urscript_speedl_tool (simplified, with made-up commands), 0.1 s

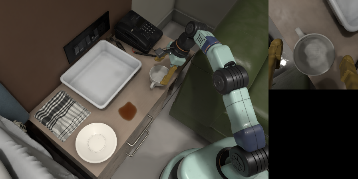R 135 715 506, -37 93 -6, -14 1 99, 100. Camera 811, 3 86 50, 100 -4 0

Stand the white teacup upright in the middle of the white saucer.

speedl(in_tool([-0.004, -0.001, 0.004, 0.00, 0.00, 0.00]), a=5)
rq_move(0)
